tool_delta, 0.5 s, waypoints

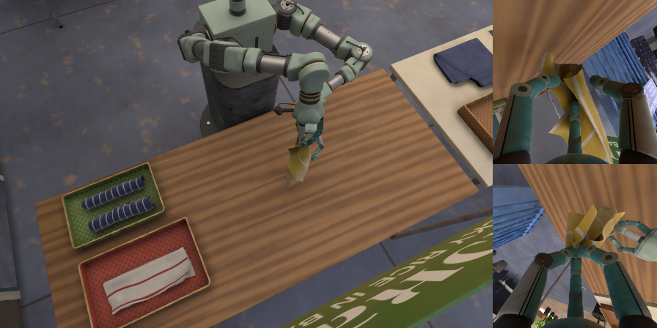R 196 822 410, 7 89 -44, 57 33 75, 3, tips 0 -7 148, 9 7 147, -8 7 147. L 243 1058 461, -13 49 -86, 99 0 -15, 52, tips 0 34 146, 29 -17 147, -30 -17 147. Base. Camera 1203, 0 93 37, 100 -1 0

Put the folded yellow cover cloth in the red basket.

R500500500500500500510t500521488i478486484m522485483 L500500502500500500490t500497500i495503500m504503500 B500500500
